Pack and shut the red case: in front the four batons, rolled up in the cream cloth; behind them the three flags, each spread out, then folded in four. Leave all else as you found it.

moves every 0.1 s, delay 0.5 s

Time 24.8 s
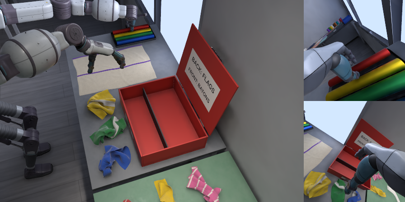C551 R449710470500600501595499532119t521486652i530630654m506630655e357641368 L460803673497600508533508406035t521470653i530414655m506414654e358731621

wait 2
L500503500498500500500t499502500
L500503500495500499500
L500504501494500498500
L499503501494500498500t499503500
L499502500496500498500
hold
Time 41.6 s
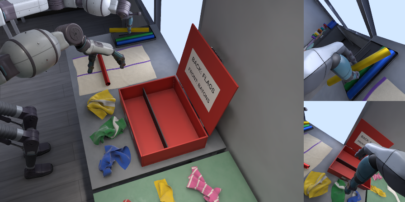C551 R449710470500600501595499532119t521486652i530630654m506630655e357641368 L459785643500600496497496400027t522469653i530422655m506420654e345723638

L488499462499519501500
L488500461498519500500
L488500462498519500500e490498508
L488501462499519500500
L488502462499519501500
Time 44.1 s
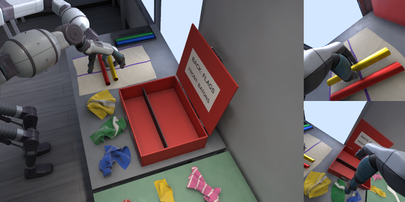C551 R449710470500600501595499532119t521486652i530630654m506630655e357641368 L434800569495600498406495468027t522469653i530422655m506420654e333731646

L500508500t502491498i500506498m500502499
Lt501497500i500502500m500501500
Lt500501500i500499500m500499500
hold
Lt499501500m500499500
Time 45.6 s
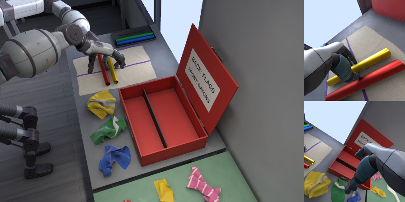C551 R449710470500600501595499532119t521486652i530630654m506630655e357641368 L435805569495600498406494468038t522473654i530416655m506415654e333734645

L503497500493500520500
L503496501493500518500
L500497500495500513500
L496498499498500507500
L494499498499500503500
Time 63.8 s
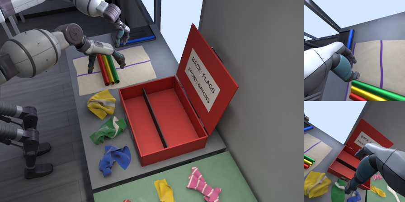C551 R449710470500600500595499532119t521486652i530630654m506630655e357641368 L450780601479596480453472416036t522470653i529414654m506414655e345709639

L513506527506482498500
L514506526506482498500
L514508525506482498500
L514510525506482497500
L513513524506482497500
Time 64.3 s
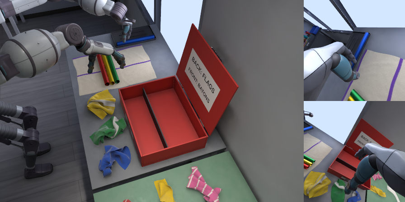C551 R449710470500600500595499532119t521486652i530630654m506630655e357641368 L457781615489598484481482404036t522470653i529414654m506414655e350709634

L512515523506483497500
L512518521505484498500
L511521519505487498500e517512474
L509525515503492499500e514513477
L507526512e510513482
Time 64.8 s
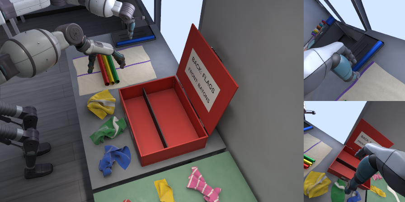C551 R449710470500600500595499532119t521486652i530630654m506630655e357641368 L465784629497599490512491401036t522470653i529414654m506414655e358713626

L503521507
L501513502
L500507500
L500507499
L500507500
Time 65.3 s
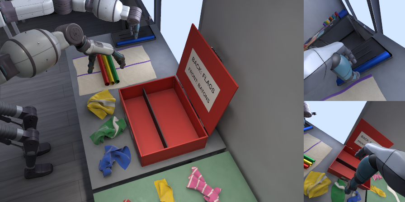C551 R449710470500600500595499532119t521486652i530630654m506630655e357641368 L470795639501600496533496406036t522470653i529414654m506414655e366719614

L500508500
L500508500
L500508500
hold
hold
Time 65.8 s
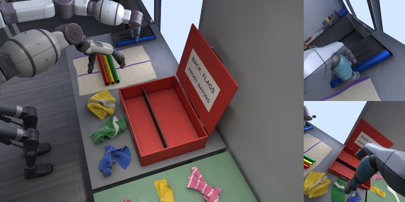C551 R449710470500600501595499532119t521486652i530630654m506630655e357641368 L471801640501600497533496406036t522470653i529414654m506414655e366722612

hold
Lt500496500i500502500m500503500
Lt500495500i500504500m500504500
Lt500495500m500505500
Lt500500499i500504500m500501500
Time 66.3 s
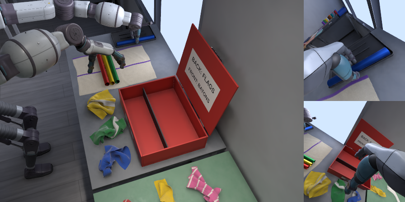C551 R449710470500600501595499532119t521486652i530630654m506630655e357641368 L471804640501600497533497406036t522470653i529414654m506414654e367724611

Lt500497499i501500500
Lt500492498i500503499m500501499
Lt501488498i500505499m500503499
Lt501488498i500507499m500504499
Li500507498
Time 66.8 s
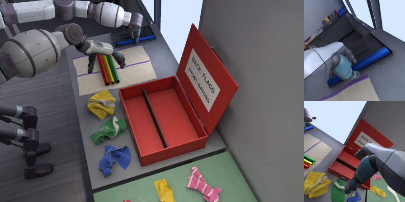C551 R449710470500600501595499532119t521486652i530630654m506630655e357641368 L471804640501600497533497406030t522468654i529417655m506418655e367724611

Lt500490498i500508498m500505499
hold
hold
L500497499
L500493499
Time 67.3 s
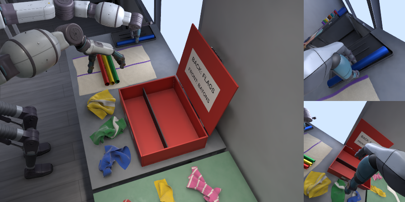C551 R449710470500600501595499532119t521486652i530630654m506630655e357641368 L471804640501600497533496406027t522465653i530417655m506417654e367724611

L501490500
L500488501
L500481500
L500474498500501500500
L498472489500508500500
L494475480500514500500e483480528
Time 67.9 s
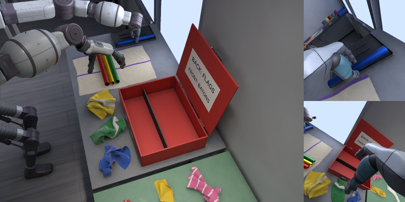C551 R449710470500600501595499532119t521486652i530630654m506630655e357641368 L471801640501600497533497406027t522465653i530417654m505418655e366723612

L489480473500518500500e480480532
L486482471499519500500
L483487470499520501500
L483487470499520500500
L482490469499520500500
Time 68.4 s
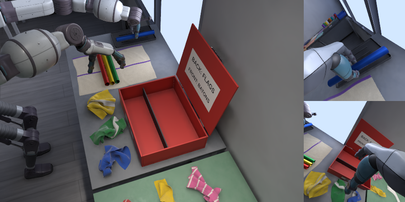C551 R449710470500600501595500532119t521486652i530630654m506630655e357641368 L470790636501600497523497403027t522465653i530417654m505418655e362716619

L481491470499519500500e482490520
L480492470499519501500e484490517
L480493470499519501500e482491517
L480495469499519501500e484494515
L480495470499519500500e483494515
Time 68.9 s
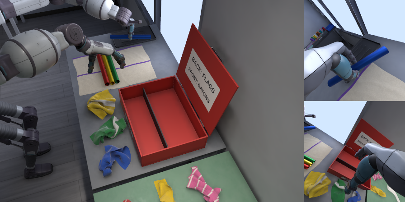C551 R449710470500600501595499532119t521486652i530630654m506630655e357641368 L462783621500600497490497401027t522465653i530417654m505418655e352709633

L479497470499519500500e485495513
L479497471499519501500
L479500469499519501500
L479500470499519500500
L478502470499519500500e487498510
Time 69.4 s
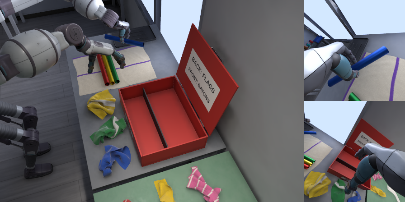C551 R449710470500600501595500532119t521486652i530630654m506630655e357641368 L452780605499600497458497409027t522465653i530417654m505418655e343705641

L478502471500519501500
L479504470500520501500
L479506470499520500500
L479508471499519500500e491502507
L480510472499518500500e493502505
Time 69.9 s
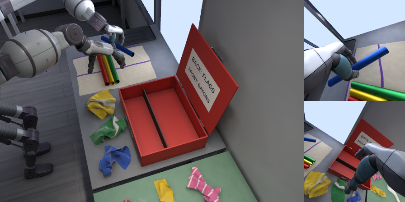C551 R449710470500600501595500532119t521486652i530630654m506630655e357641368 L441780590498600498431497428027t522465653i530417654m505418655e337704647

L481514472499517501500m501505498e496504503
L483518474499514501500
L484525478499508501500
L489526483499503500500
L493519490
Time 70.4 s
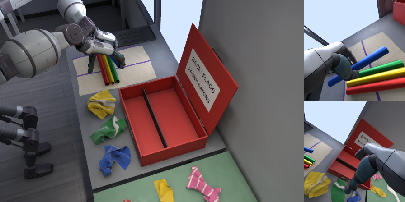C551 R449711470500600501595500532119t521486652i530630654m506630655e357641368 L430783575497600499411497455027t522465653i530418654m505418655e333705650

hold
hold
L500499500
hold
hold
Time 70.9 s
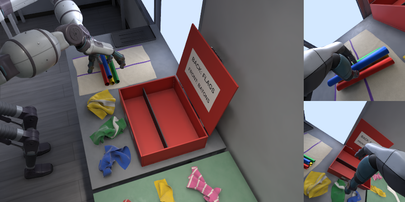C551 R449710470500600501595499532119t521486652i530630654m506630655e357641368 L423794565496600499405496468027t522465653i530418654m506418654e334711649

hold
L501500500
hold
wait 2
L500503500
L500506499
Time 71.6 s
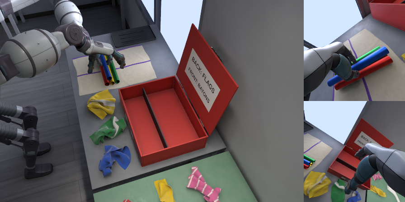C551 R449710470500600501595499532119t521486652i530630654m506630655e357641368 L423794565497600499406496467027t522465653i530418654m506418654e334711649

L500508499e503502497
L500508499e502501498
L500506500
L500504500
L500502500
L500502500
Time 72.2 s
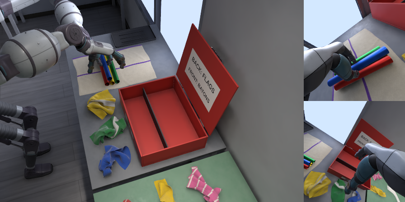C551 R449710470500600501595499532119t521486652i530630654m506630655e357641368 L424795565497600499406496467027t522465653i530418654m506418654e334712648

hold
hold
Lt502490497
hold
hold
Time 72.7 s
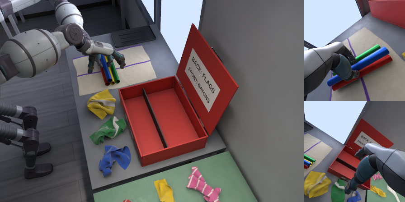C551 R449710470500600501595499532119t521486652i530630654m506630655e357641368 L424798565497600499406496467027t522466653i530418654m506418654e334713648

hold
Lt501492499i499504499m500503499
Lt500497500i500501500m500501500
Lt500501500i500499500m500499500
hold
Li500499500m500499500
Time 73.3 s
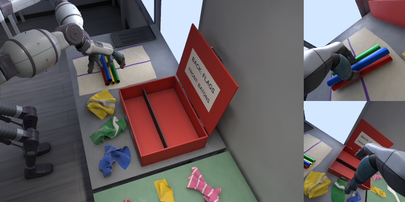C551 R449710470500600501595499532119t521486652i530630654m506630655e357641368 L424798565497600499406496467027t522466653i530418654m506418654e334713648

Lt500501500i500499500m500499500
Lt500503500i500497500m500497500
hold
hold
Lm500499500
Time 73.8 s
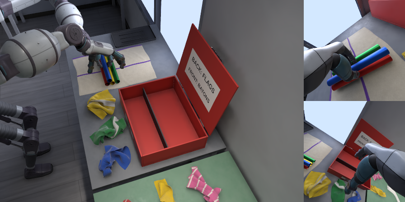C551 R449710470500600501595499532119t521486652i530630654m506630655e357641368 L424798565497600499406496467030t522468653i530417654m506417654e334713648

Li500499500
L500496500m500499500
L500491500
L500487500
L500486500500501500500
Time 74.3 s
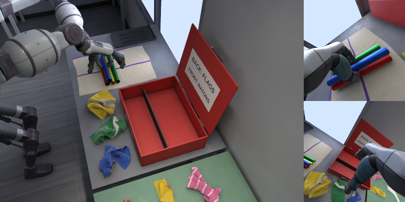C551 R449710470500600501595499532119t521486652i530630654m506630655e357641368 L424798565497600499406496467036t521471653i530414654m506414654e334713648

L497479501501506500500e493485506
L494472503501512499500e485481511
L489467506500515499500e477479515
L483471509499516499500e470483518
L479474511499516499500e465485520
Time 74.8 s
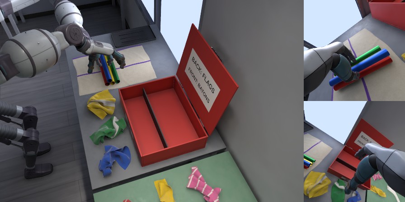C551 R449710470500600501595499532119t521486652i530630654m506630655e357641368 L424793565497600499405496468037t522471653i530413654m506413654e334711649

L476479513500515499500e462487521
L474482515500515499500
L474486515500515499500
L482491511499510500500
hold
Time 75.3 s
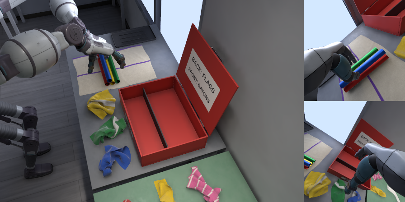C551 R449710470500600501595499532119t521486652i530630654m506630655e357641368 L417780568499600500400499491037t522471653i530413654m506413654e322702656

hold
hold
hold
Lt500502501i500498501m500501500
L499500500t499511502i498487503m500509495
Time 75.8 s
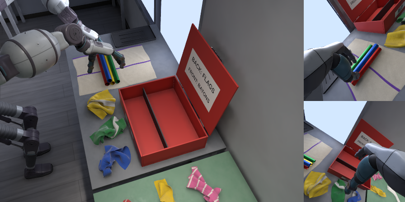C551 R448710470501600501595499532119t521486652i530630654m506630655e356642368 L407773574501600500401501511037t522471653i530413654m506413654e307699663

Lt500524502i496477502m501523474
Lt500533499i493466498m502531452
Lt501527498i493471496m502520451
Lt500520497m501506472
Lm501502489
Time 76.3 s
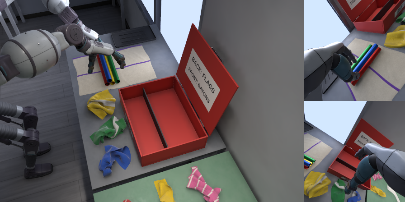C551 R449710470500600501595499532119t521486652i530630654m506630655e357642368 L408774574500600500401500510042t521474654i530408656m506416653e307699663

Lm500501494
hold
hold
Ri499500500m500494500
Ri496500500m500465495
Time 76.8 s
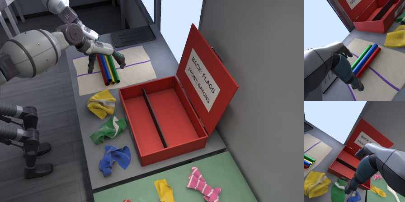C551 R449710470500600501595499532119t521486652i530630654m506630655e357642368 L408774573500600500401500510083t521512652i521372653m508445598e307699663

Ri494500499m501435470
Ri493500499m502438449
Rm503465448
Rm502489469
hold
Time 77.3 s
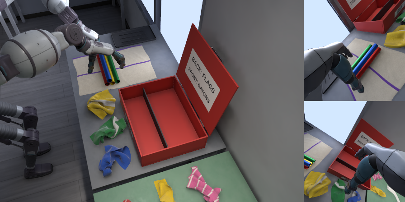C551 R449710470500600501595499532117t521486652i528629654m506618654e357642368 L408774574500600500401500510083t521513652i521372653m508446593e307699663

Rm500499496
hold
hold
hold
R499500500502501501500e499498499
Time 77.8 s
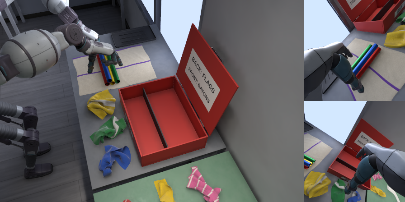C551 R449710470500600501595499532086t521486652i522630653m509555594e357642368 L408774574500600500401500510083t521513652i521372653m508446593e307699663

R497501500504502502500e498499497
R496501500505503503500
R495502499507503503500e495505494
R494501500509504504500e493505492
R492500501511505505500e491506490
R491500501513506507500e491507489
R491500502515507508500e491510488
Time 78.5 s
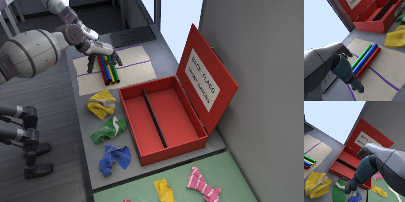C551 R448710470499600504595500531086t521486652i522630653m508555593e356641367 L408774574500600500401500510083t521513652i521372653m508446593e307699663

R491498502516508508500e490511487
R490498503518509509500e489512486
R490496503520510510500e488514485
R490494504522511512500e488516484
R490492505523511513500e488518484
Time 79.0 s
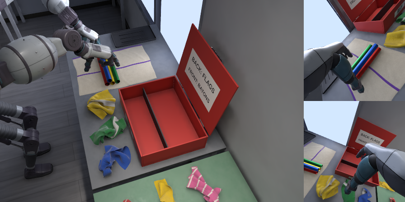C551 R444711471491597522597504523086t521486652i522630653m508555593e352645362 L408774574500600500401500510083t521513652i521372653m508446593e307699663

R491490506525512514500e488519484
R493489505526512515500e488522483
R495486505527513516500e489524483
R496484504528513517500e490526484
R498483503530514519500e490528484
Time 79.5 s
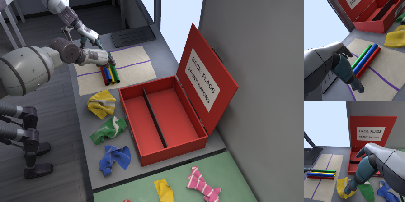C551 R439708475482581555598515509086t521486652i522630653m508555593e346652354 L408774574500600500401500510083t521513652i521372653m508446593e307699663

R500482502531514520500e491529485
R503482500532514521500e494531487
R506482499532513523500e496532488
R509485497532513525500e498534489
R511487496533513526500e500535491
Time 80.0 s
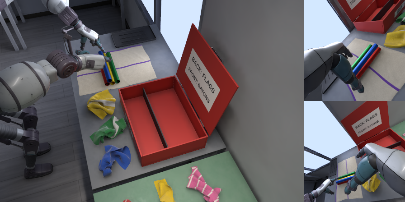C551 R436699478481542589592540501086t521486652i521629653m508555593e340663346 L408774573500600500401500510083t521513652i521372653m508446593e307699663

R513490495533512527500e502535492
R514494494532511528500e504533495
R516499495531511529500e507534497
R516505497531510531500e509534499
R516509499530509532500
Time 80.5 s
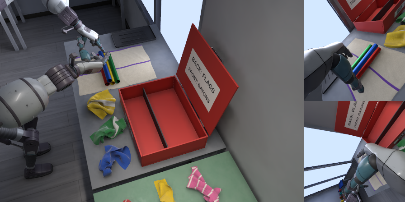C551 R439688478500483599571570512086t521486652i521629653m508555593e338679341 L408774574500600500401500510083t521513652i521372653m508446593e307699663

R516517502529508533500
R514520505527507533500
R512527510526506534500
R509531514524505535500e519525508 Le500500501
R505536519522504536500e521523510
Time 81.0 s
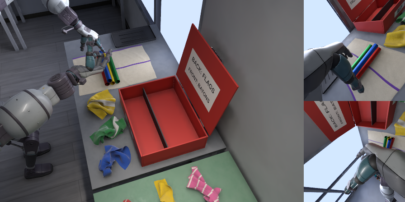C551 R448686474537443573536582545086t521486652i521629653m508555593e342696339 L408774573500600500401500510083t521513652i521372653m508446593e307699663

R501537523520503537500e522518511
R495544528518503538500e524519513
R490541529515502535500e523515514
R485542532512501535500e524513515
R481541533510501534500e524511515
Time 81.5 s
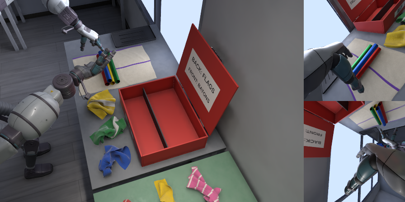C551 R456698477576450542499564577086t521486652i521629653m508555593e351710343 L408774573500600500401500510083t521513652i521372653m508446593e307699663

R475540534508501533500e525508517
R471539533506500532500e524506518
R468537531503500531500e524504518
R465534529501500530500e524500518
R463533527500499529500e522498516
